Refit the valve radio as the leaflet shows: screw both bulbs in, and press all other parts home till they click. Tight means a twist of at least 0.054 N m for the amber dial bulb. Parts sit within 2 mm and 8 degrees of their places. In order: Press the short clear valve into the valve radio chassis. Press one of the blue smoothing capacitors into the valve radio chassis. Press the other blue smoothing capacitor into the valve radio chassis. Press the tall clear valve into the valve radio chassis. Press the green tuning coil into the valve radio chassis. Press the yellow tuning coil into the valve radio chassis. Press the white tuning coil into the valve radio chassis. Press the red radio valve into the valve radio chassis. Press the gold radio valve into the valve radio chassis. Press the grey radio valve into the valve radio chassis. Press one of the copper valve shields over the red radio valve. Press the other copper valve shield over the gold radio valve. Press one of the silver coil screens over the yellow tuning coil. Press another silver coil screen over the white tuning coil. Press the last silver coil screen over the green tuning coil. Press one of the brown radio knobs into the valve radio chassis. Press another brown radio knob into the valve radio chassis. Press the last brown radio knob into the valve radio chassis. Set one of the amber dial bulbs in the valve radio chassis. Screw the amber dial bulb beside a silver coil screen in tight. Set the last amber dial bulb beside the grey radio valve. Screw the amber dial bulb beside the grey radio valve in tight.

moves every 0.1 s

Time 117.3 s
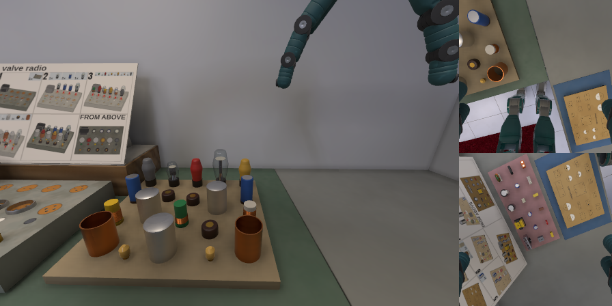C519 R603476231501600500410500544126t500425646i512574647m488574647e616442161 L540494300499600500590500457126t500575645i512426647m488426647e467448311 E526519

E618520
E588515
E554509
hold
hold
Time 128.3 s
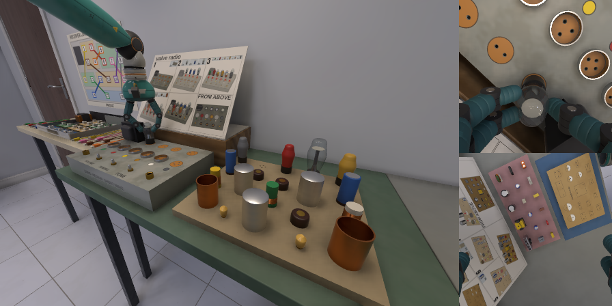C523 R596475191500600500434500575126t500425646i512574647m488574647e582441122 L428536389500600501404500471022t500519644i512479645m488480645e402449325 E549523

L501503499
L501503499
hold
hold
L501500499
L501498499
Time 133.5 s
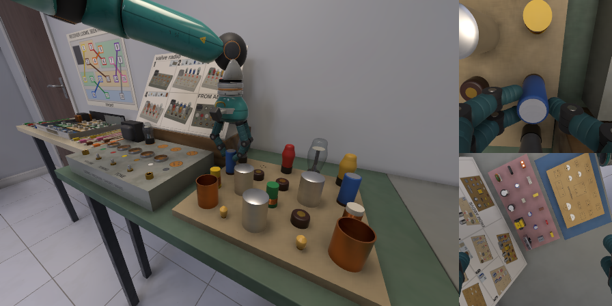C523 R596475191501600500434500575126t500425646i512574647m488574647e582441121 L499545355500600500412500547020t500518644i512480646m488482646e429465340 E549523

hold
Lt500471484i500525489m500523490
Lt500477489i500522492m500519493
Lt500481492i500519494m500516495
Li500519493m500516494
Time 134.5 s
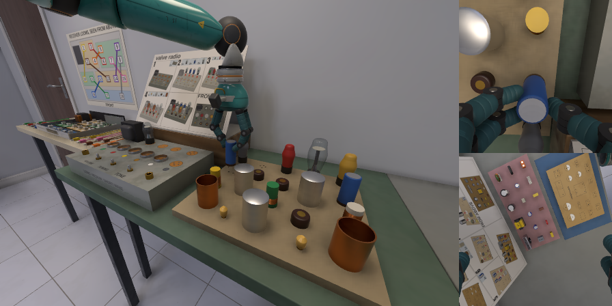C523 R596475191501600500434500575126t500425646i512574647m488574647e582441121 L499536355500600500412500547019t500518644i512481646m488483646e428462339 E549523

L500457501
L502468503
L503482504i500518493
L502493502
hold
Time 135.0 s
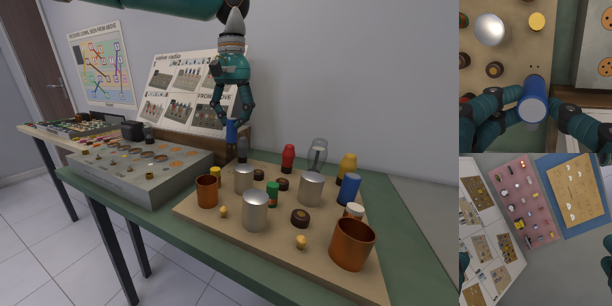C523 R596475191501600500434500575126t500425646i512574647m488574647e582441121 L499524357500600500412500547019t500518644i512481646m488483646e427457338 E549523

L500500500
hold
L495500502
L486500506
L474499511
L462499517
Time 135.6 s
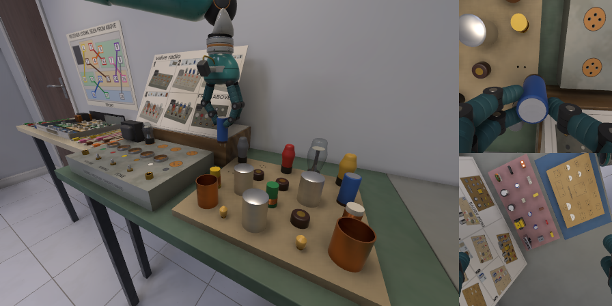C523 R596475191501600500434500575126t500425646i512574647m488574647e581441121 L491524360500600500412500547019t500518644i512481646m488483646e422456337 E549523

L454499520500500499500
L450499522
L449498523
L449498523
L449499522
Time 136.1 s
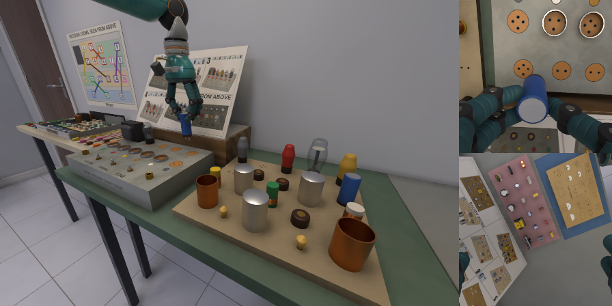C523 R596475191501600500434500575126t500425646i512574647m488574647e582441121 L466523371501600500412501547019t500518644i512481646m488483646e406449328 E549523

L450500522
L454502520501500499500
L461506517
L473509512
L487512506
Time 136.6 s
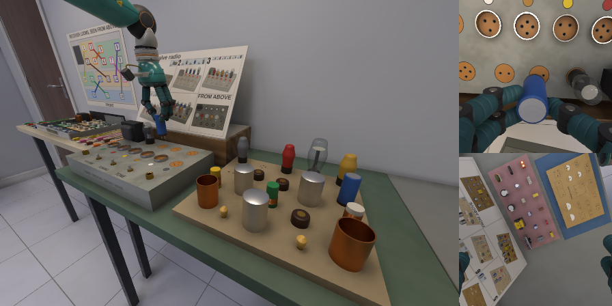C523 R596475191501600500434500575126t500425646i512574647m488574647e582441121 L443526381502600501412502547019t500518644i512481646m488483646e400445322 E549523

L495510502
L500505501
L500501500
hold
hold
L500502499
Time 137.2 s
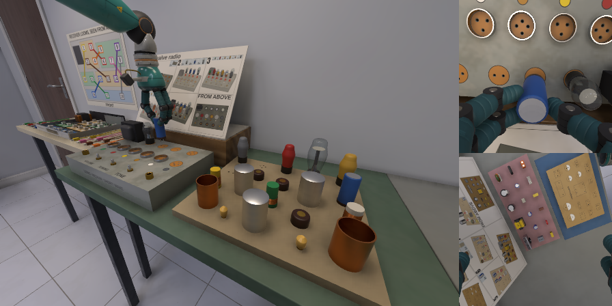C523 R596475191501600500434500575126t500425646i512574647m488574647e582441121 L442528381502600501412502547019t500518644i512481646m488483646e400446322 E549523

L500505499
L500507500
L500508500
L499508500
L500508500
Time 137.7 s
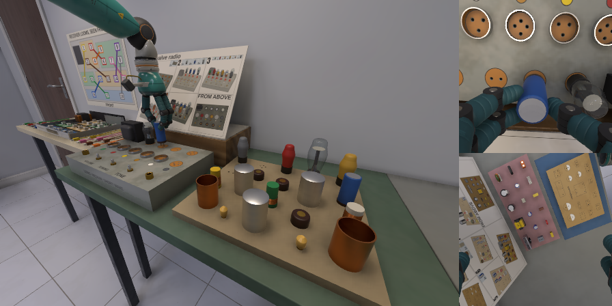C523 R596475191501600500434500575126t500425646i512574647m488574647e582441121 L442532381502600501412501547019t500518644i512481646m488483646e401447323 E549523

L500508500
L500508500
L500509499t500477489i500521491m500518493
L500509500t500474487i500523490m500520491
L500511499t500471485i500526489m500523490
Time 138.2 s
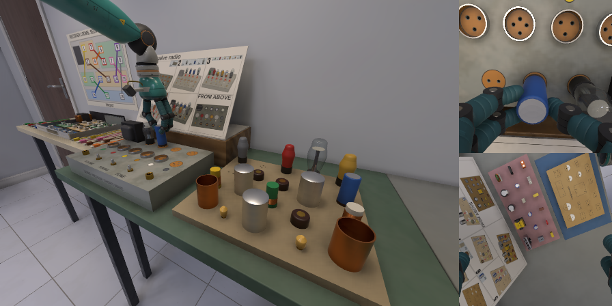C523 R596475191501600500434500575126t500425646i512574647m488574647e581441121 L442535381502600501412501547018t500517644i512481646m488483645e401448324 E549523

L499512499
L499512500
L500510499
L500509498t500471485i500524490
L499507498
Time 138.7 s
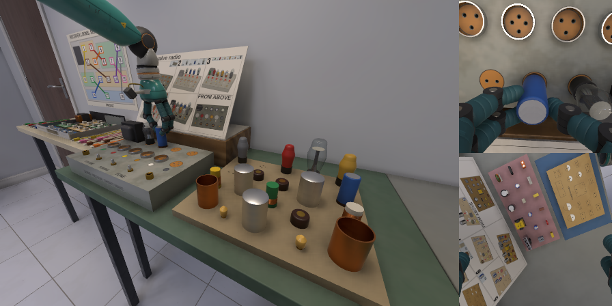C523 R596475191501600500434500575126t500425646i512574647m488574647e581441122 L442536382503600502412501547018t500517644i512481646m488483645e402448324 E549523

L499505498
L499503498
L500502498
hold
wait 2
L499501499
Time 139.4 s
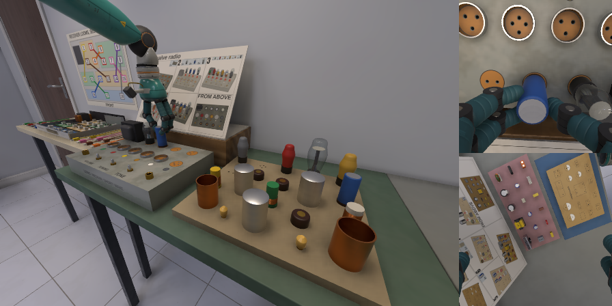C523 R596475191501600500434500575126t500425646i512574647m488574647e582441121 L442536381502600501412502547018t500517644i512481646m488483645e402448324 E549523

L499499499
hold
L500499499
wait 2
Lt500485494i500513496m500512496
L500500499t500501500i500501500m500501500
Lt500501500i500499500m500499500
L500500499t500502500i500497500m500497500
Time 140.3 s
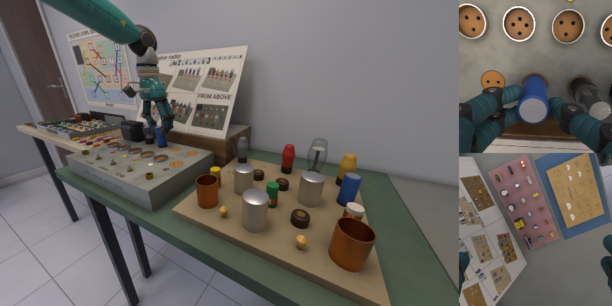C523 R596475191501600500434500575126t500425646i512574647m488574647e581441121 L442535381502600501412502547022t500520644i512479646m488482646e401448324 E549523

L500499499t500502500i500496500m500496500
L500497499t500503500i500496500m500496500
L500491500t500503500m500497500
L501483500t500503500m500497500
L506477497t500504500i500498500m500496500
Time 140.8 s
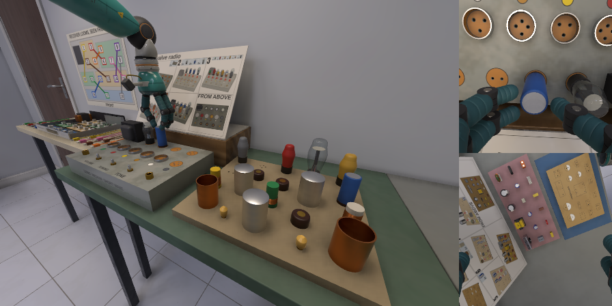C523 R596475191501600500434500575126t500425646i512574647m488574647e582441121 L443531381502600501412501547030t500523645i512475646m488477646e401446323 E549523

L515476492499501500500
L529483485500502500500t500503501i500498500
L543491479500503500500t500502501m500498501
L551497475500504500500
L551502474500505501500
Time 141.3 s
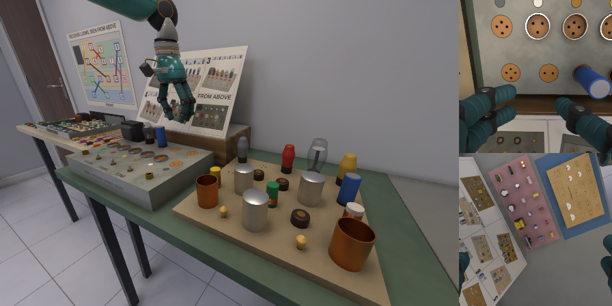C523 R596475191501600500434500575126t500425646i512574647m488574647e582441121 L463523370502600501415501552037t500528645i512473647m488473647e403447325 E549523

L552504473499506501500e522511517
L551504474499507500500
L552504474500507500500
L551505474500507500500
L552504473500507500500
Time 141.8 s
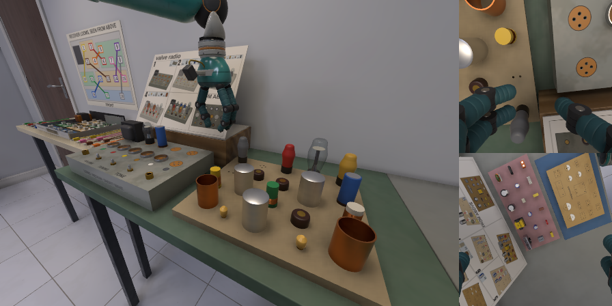C523 R596475191501600500434500575126t500425646i512574647m488574647e582441121 L492526356501600500422500563037t500528645i512473647m488473647e418454335 E549523

L551505473500507500500
L553505473500507500500
L552504474499506500500e547511510
L552504474499506500500
L551504475500507500500
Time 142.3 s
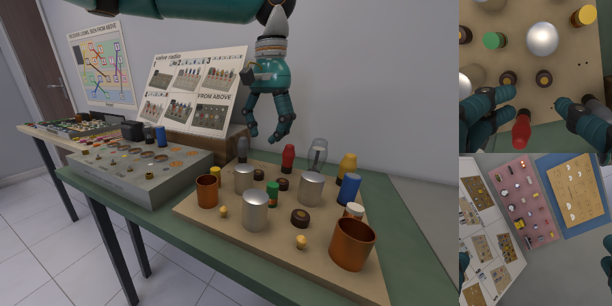C523 R596475191501600500434500575126t500425646i512574647m488574647e582441121 L521528342500600500431500572037t500528645i512473647m488473647e443462342 E549523

L551505474500507500500
L551504473500507500500
L551505474500506500500
L551506474500505499500
L546508477501503499500
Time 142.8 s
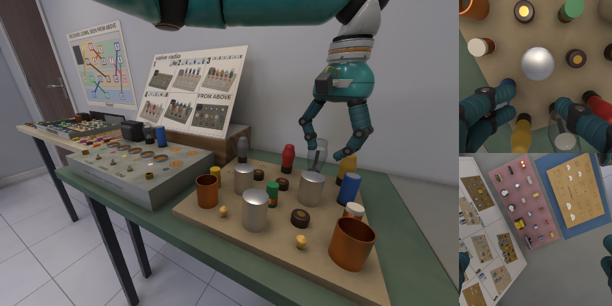C523 R596475191501600500434500575126t500425646i512574647m488574647e582441121 L549531327500600500439500579037t500528645i512473647m488473647e472468338 E549523

L540510479501502500500
L526512486
L513512494
L504508499500500499500
hold
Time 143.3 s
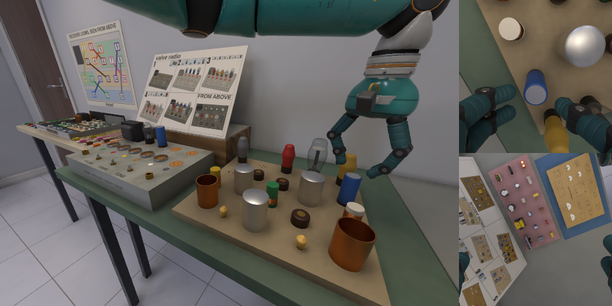C523 R596475191501600500434500575126t500425646i512574647m488574647e582441121 L559536323499600500440500580037t500528645i512473647m488473647e485471333 E549523

hold
hold
L499503500
L499507501
L499510501
L499512501m500501500
